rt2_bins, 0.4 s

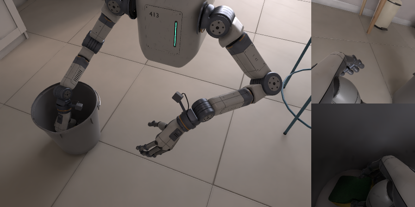R 376 -332 83, -18 22 -96, 97 -13 -22, 43, tips 15 14 125, 21 71 126, 4 73 126, -13 67 122, -28 67 109. L 394 56 334, -5 -81 -58, -99 -3 13, 83, tips 15 3 124, 21 -96 125, 4 -96 125, -12 -97 122, -28 -97 106. Camera 796 273 1079, -58 -25 -78, -39 92 -1

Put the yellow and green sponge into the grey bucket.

0 128 128 128 128 128 128 64 128 113 128 128 147 128 128 144 128 128 149 128 128 148 127 128 128 128 128 128 128 34 128 128 128 128 128 128 128 128 128 128 128 128 128 128 128
